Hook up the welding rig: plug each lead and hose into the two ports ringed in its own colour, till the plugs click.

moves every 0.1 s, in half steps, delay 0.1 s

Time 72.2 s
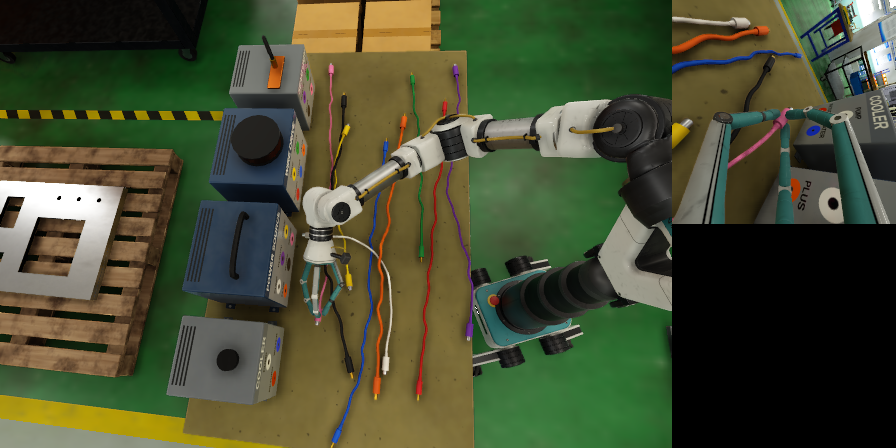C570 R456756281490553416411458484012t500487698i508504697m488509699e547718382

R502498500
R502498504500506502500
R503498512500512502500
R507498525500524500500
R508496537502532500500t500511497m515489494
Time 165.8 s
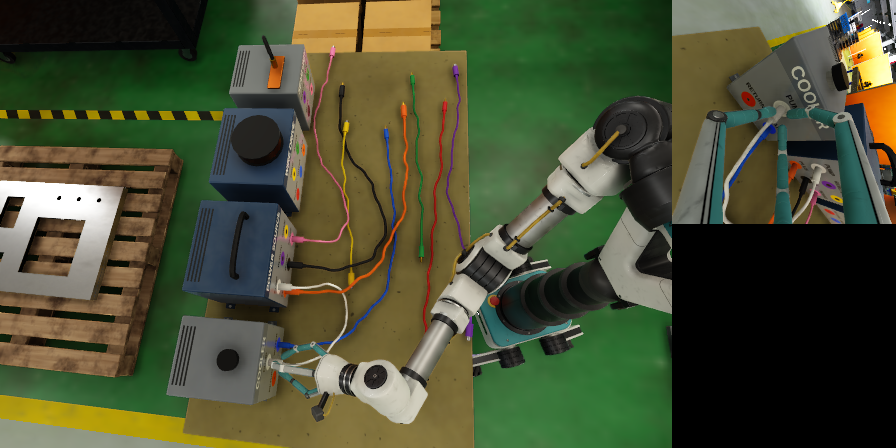C570 R439738249416554510481455587023t500479699i512506697m482508699e558729304

R595508503500458496500t500499501i506504502m499503500e556564577
R599516504500454496500t500499501i504503502e561564584
R601518504499450494500e559558589
R601520504499450494500t500499500e553550591
R601520504499450494500i501500500e547540592
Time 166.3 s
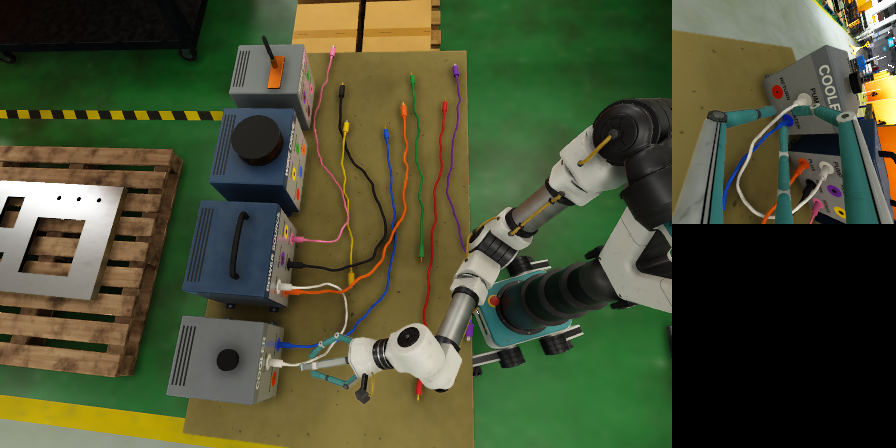C570 R460742249420557480450457575031t500478699i519511700m481511699e570741321

R601520502501450494500e542532594
R599520502501450494500e536524597
R599520502502450496500e528516598
R597520502502450496500
R597520502503450494500
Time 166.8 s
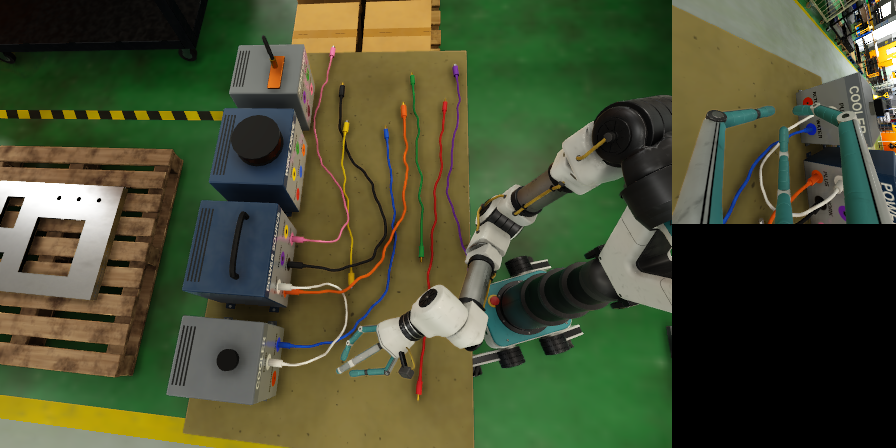C570 R481746248434560455426458552031t500477699i519511699m481511699e578747341

R597520502503450494500
R597522500503448494500
R595522501504448496500
R595522501504448496500e489480596
R594520499504450496500e485476590
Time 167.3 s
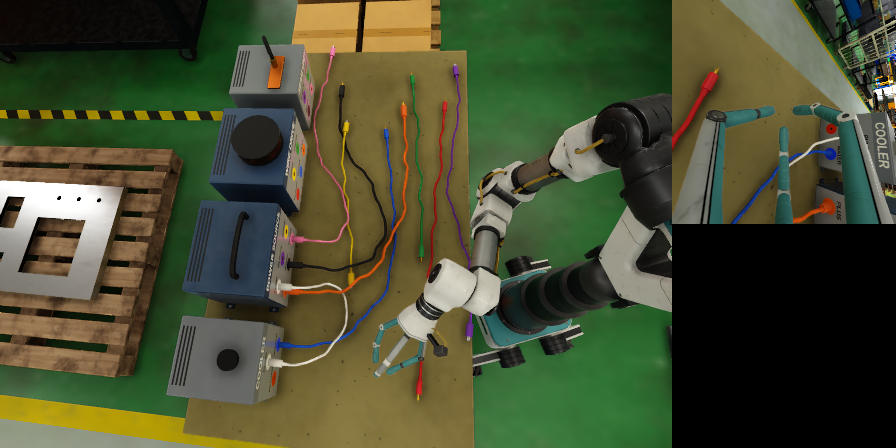C570 R502751247456563436411459522032t500477699i519511699m481511699e579745359

R594520499504450496500
R594520499504450496500
R590520499504450496500
R586520497506454495500
R568514497504462498500
